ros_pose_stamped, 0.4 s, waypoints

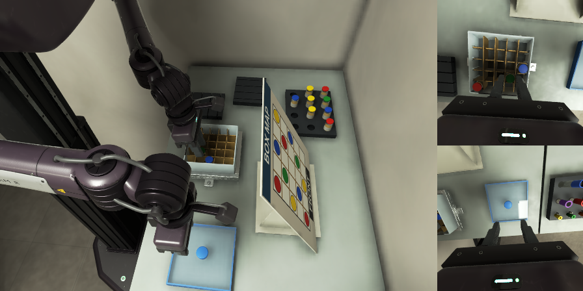R 276 -228 142, -1 0 -100, -1 -100 0, 46. L 260 32 72, 19 0 -98, -1 -100 0, 26. Base. Camera 392 -420 708, -11 58 -80, 99 11 -5
right_pose: {position: {x: 0.2760, y: -0.2285, z: 0.1420}, orientation: {x: -1.000, y: 0.004, z: 0.003, w: 0.002}}
right_gripper: {position: 0.0459}
left_pose: {position: {x: 0.2597, y: 0.0323, z: 0.0723}, orientation: {x: 0.995, y: -0.004, z: 0.097, w: 0.002}}
left_gripper: {position: 0.0264}
base: {forward: 0.0000, left: 0.0000, turn_left: 0.000}

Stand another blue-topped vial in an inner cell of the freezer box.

right_pose: {position: {x: 0.2759, y: -0.2283, z: 0.1421}, orientation: {x: -1.000, y: 0.004, z: 0.002, w: 0.002}}
left_pose: {position: {x: 0.2770, y: 0.0481, z: 0.1215}, orientation: {x: 0.995, y: -0.004, z: 0.098, w: 0.002}}
base: {forward: -0.0002, left: 0.0001, turn_left: 0.000}
